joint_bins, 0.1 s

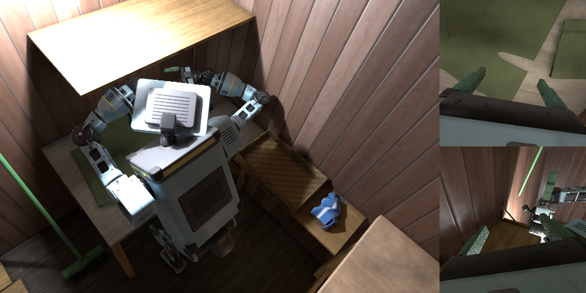R joints 73 90 -30 121 -4 32 -95, 470 -262 352, 44 90 5, -85 43 -30, 110. L joints 131 2 -69 89 100 -111 91, 430 -51 258, 0 0 -100, 0 -100 0, 110. Torso joints 336. Base. Camera -476 450 1446, 36 -46 -81, -69 -72 11

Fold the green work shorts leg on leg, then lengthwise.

151 119 103 127 148 111 142 255 128 128 128 128 128 128 128 255 128 128 128 128
